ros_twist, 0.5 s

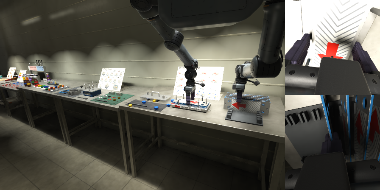R 467 -263 91, 0 0 -100, 96 -28 1, 3. L 515 56 59, 1 -1 -100, 96 -28 1, 94. Base. Camera -701 33 505, 90 31 -30, 30 -95 -8

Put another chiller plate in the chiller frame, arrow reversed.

right_twist: {linear: {x: 0.003, y: 0.006, z: 0.159}, angular: {x: 0.00, y: 0.01, z: -0.02}}
right_gripper: {position: 0.000}
left_twist: {linear: {x: 0.015, y: -0.025, z: 0.132}, angular: {x: 0.01, y: -0.01, z: 0.57}}
left_gripper: {position: 0.094}
cmd_vel: {linear: {x: 0.000, y: 0.000}, angular: {z: 0.000}}
